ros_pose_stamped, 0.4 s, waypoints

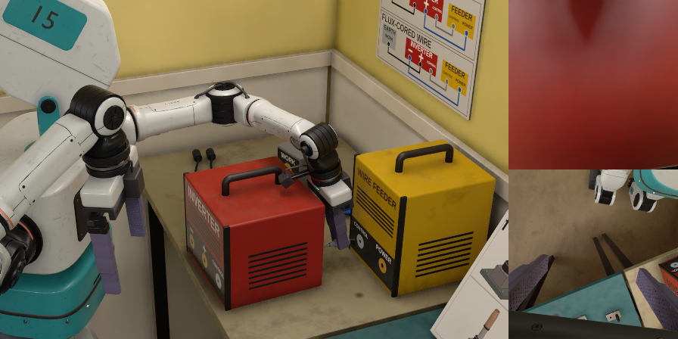R 285 -249 329, 4 10 -99, -2 100 10, 128. L 583 269 64, 20 13 -97, -52 85 1, 17. Base. Camera 678 -1289 1066, -16 87 -47, 98 18 0
right_pose: {position: {x: 0.2855, y: -0.2489, z: 0.3286}, orientation: {x: -0.007, y: 0.998, z: 0.049, w: 0.023}}
right_gripper: {position: 0.1280}
left_pose: {position: {x: 0.5830, y: 0.2691, z: 0.0639}, orientation: {x: -0.269, y: 0.956, z: 0.036, w: 0.114}}
left_gripper: {position: 0.0165}
base: {forward: 0.0000, left: 0.0000, turn_left: 0.000}

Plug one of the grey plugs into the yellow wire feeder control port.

right_pose: {position: {x: 0.2851, y: -0.2486, z: 0.3288}, orientation: {x: -0.007, y: 0.998, z: 0.050, w: 0.023}}
left_pose: {position: {x: 0.5839, y: 0.2683, z: 0.0557}, orientation: {x: -0.269, y: 0.956, z: 0.033, w: 0.116}}
left_gripper: {position: 0.0000}
base: {forward: -0.0006, left: 0.0000, turn_left: 0.001}
